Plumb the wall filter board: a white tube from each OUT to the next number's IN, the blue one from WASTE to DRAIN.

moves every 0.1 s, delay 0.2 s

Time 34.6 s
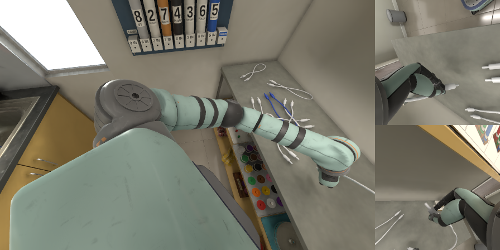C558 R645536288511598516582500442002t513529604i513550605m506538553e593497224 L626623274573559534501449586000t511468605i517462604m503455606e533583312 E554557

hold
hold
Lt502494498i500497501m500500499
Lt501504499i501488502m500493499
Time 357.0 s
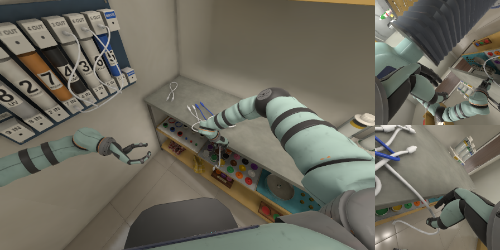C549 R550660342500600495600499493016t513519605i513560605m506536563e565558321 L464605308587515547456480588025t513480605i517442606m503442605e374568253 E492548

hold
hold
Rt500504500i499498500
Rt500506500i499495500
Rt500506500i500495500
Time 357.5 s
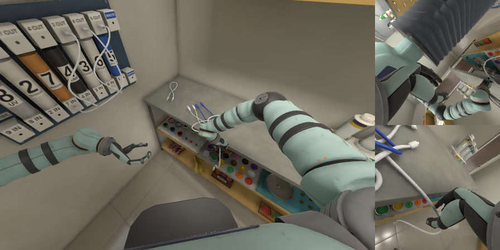C549 R550663342500600495600499493016t513519605i513560605m505536563e564562320 L464605308587515547456480588025t513480605i517442606m503442605e374568253 E492548

Rt500505500i500495500
Rt500505500i501495500
Rt500506500i501495500
Rt500506500i501495500
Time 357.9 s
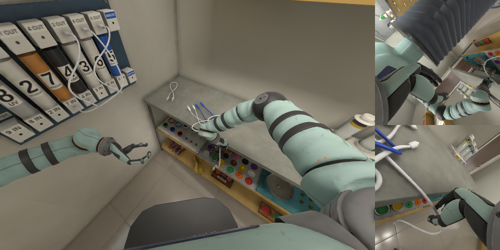C549 R550663342500600495600499493007t513526605i513555605m506536563e564562320 L464605308587515547456480588025t513480605i517442606m503442605e374568253 E492548

Rt500506500i500495500
Rt500506500i500495500
Rt500505500i500495500
Rt500506500i501494500
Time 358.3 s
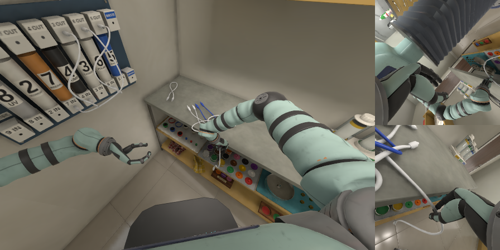C549 R550663342500600495600499493000t513532605i513549606m506536563e564561320 L464605308587515547456480588025t513480605i517442606m503442605e374568253 E492548

Rt500506499i501494499
Ri501493498
Rt500511497i501491497m500500499
Rt502521492i503482492m500500498
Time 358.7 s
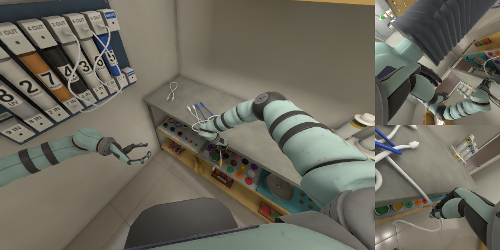C549 R550663342500600495600499493000t513535606i514546606m506536563e564561320 L464605308587515547456480588025t513480605i517442606m503442605e374568253 E492548

Rt503531486i505473486m500500497
Rt504532484i506471484
Rm500500497
hold
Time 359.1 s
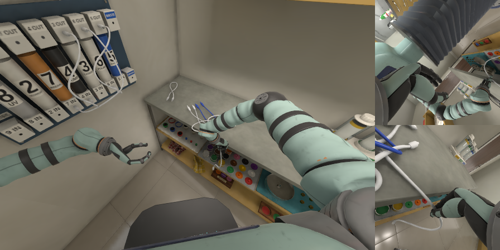C549 R550663342500600495600499493000t512538605i514543606m505537560e564562320 L464605308587515547456480588025t513480605i517442606m503442605e374568253 E492548

Rm500500497
Ri506472484
R501497499m500500497
R500492499
R500487499m500500497
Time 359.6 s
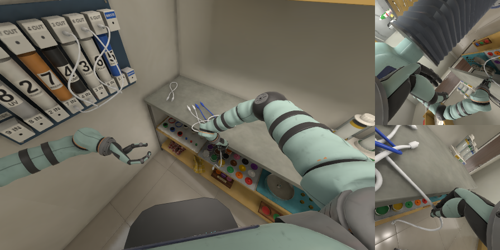C549 R550663342500600495600499493000t512537605i514544606m505537558e564561320 L464605308587515547456480588025t513480605i517442606m503442605e374568253 E492548

R501484500500501501500
R501481503m500500498
R500478506501500502500m500500498
R500476509502500503500m500501498
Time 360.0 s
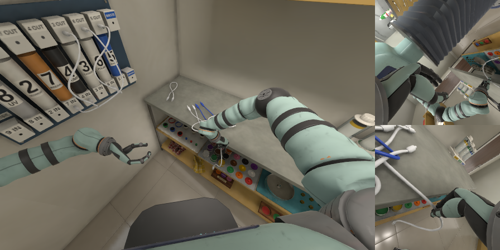C549 R550658342500600496600500492000t512537605i514544606m505537555e566557321 L464605308587515547457480588025t513480605i517442606m503442605e374568253 E492548

R501475510501500503500
R501474510501500503500
R500475510501500503500
R501475510501501503500
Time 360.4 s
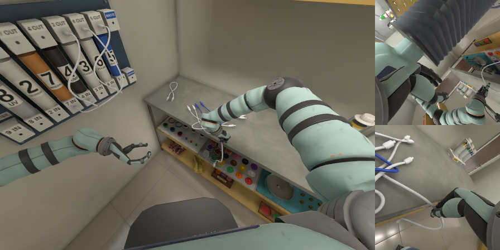C549 R550648346496600497600504492000t512538605i514544606m505538553e569549321 L464605308587515547457480588025t513480605i517442606m503442605e374568253 E492548

R501475510501501503500
R501475511502500503500
R501476511
R501476511501500502500
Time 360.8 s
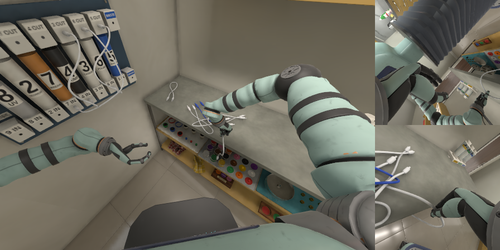C549 R550638351491600499599509491000t512538605i514544606m505538553e572541320 L464605308587515547457480588025t513480605i517442606m503442605e374568253 E492548

R501476512501501503500
R502476513501500503500
R502476513502500503500
R502477513502500503500
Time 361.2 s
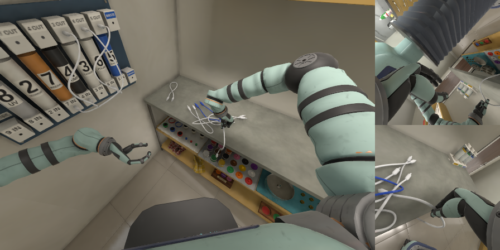C549 R550627357487599501599513491000t512538605i514544606m505538553e574535319 L464605308587515547457480588025t513480605i517442606m503442605e374568253 E492548

R502477513501500503500
R502477513501501502500
R502477514502501502500
R502477514502500503500
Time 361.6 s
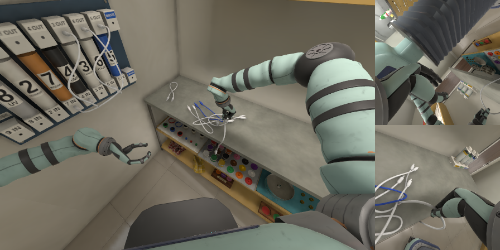C549 R550617363483598502598517492000t511538605i514544606m505538553e576530318 L464605308587515547457480588025t513480605i517442606m503442605e374568253 E492548

R502477513
R502477513501500502500
R502478514502500503500
R502477514502500503500
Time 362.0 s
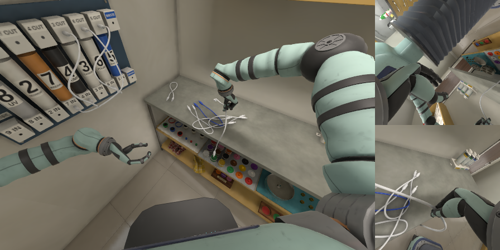C549 R551608370479598504597521491000t512538605i514544606m505538553e576526317 L464605308587515547456480588025t513480605i517442606m503442605e374568253 E492548

R502477514501500503500
R502478513501500503500
R502480511502500502500
R502483509502501501500
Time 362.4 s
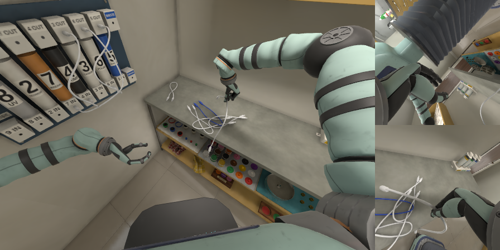C549 R551598377475597506596525492000t511538605i514544606m505538553e575523316 L464605308587515547456480588025t513480605i517442606m503442605e374568253 E492548

R501489506501500501500
R501494503
R501496500
R501497499
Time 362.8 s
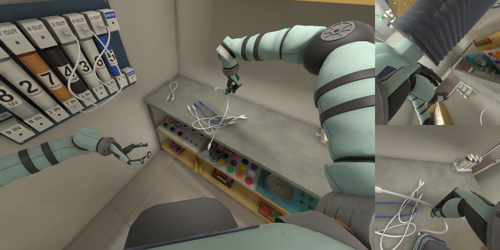C549 R551591382472596507596528492000t511538605i514544606m505538553e574522316 L464605308587515547456480588025t513480605i517442606m503442605e374568253 E492548

hold
hold
hold
hold
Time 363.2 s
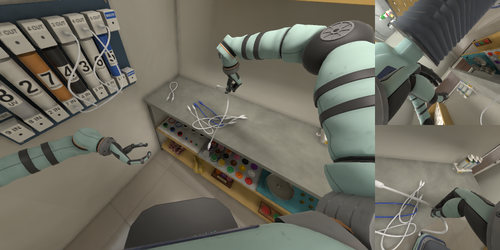C549 R552591382472596507596528492000t511538605i514544606m505538553e574522316 L464605308587515547457480588025t513480605i517442606m503442605e374568253 E492548

hold
hold
hold
hold
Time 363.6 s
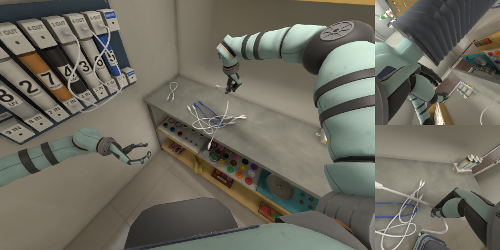C549 R551591382472596507596528492000t511538605i514544606m505538553e574522316 L464605308587515547456480588025t513480605i517442606m503442605e374568253 E492548

R500498498500501500500
R499497496
R498495494500502500500
R496494491500503500500
R494492488500503501500
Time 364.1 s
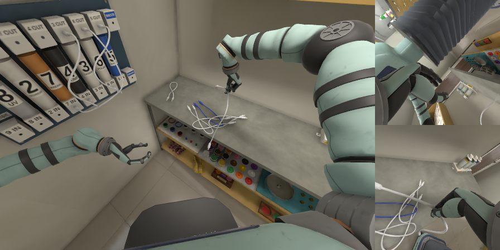C549 R551590381473596507596528491000t511538605i514544606m505538553e574521316 L464605308587515547457480588025t513480605i517442606m503442605e374568253 E492548

R492490486500504501500
R490489484500505500500
R488488481500506500500
R487487478500507500500
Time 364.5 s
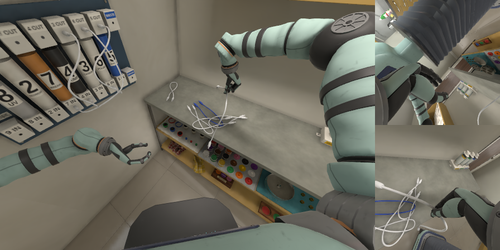C549 R548588377472596509595529486000t511538605i514544606m505538553e575518315 L464605308587515547457480588025t513480605i517442606m503442605e374568253 E492548

R485485476500507500500
R483483473500508500500
R481481471499510500500
R480479468499511500500
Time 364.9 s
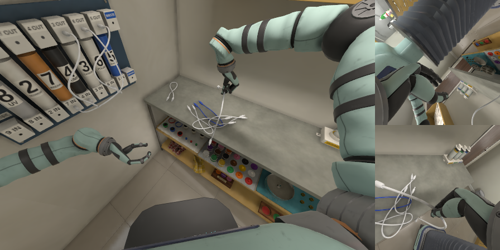C549 R542582368474596512593529477000t511538605i514544606m505538553e575513312 L464605308587515547457480588025t513480605i517442606m503442605e374568253 E492548

R478478466499511500500
R477478465500511500500
R477479465500511500500
R479479468499510501500
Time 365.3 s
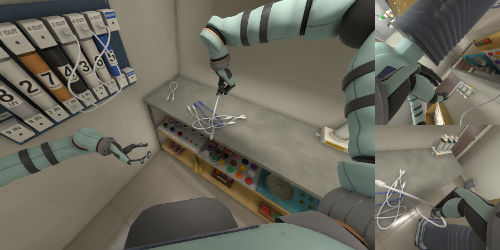C549 R533574355476596516588528462000t511538605i514544606m505538553e574506309 L464605308587515547457480588025t513480605i517442606m503442605e374568253 E492548

R480480470499510501500
R482483472499509500500
R484485475499508500500
R486486478499507500500
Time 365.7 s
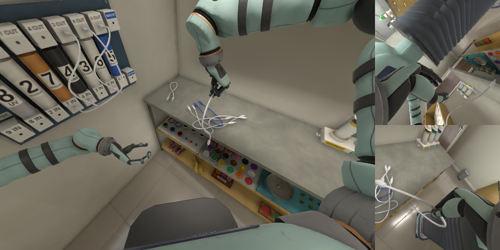C549 R523565341479596520581529449000t511538605i514544606m505538553e572501306 L464605308587515547457480588025t513480605i517442606m503442605e374568254 E492548

R488487480500506500500
R491489483500505501500
R492490486499504501500
R494492489500504500500
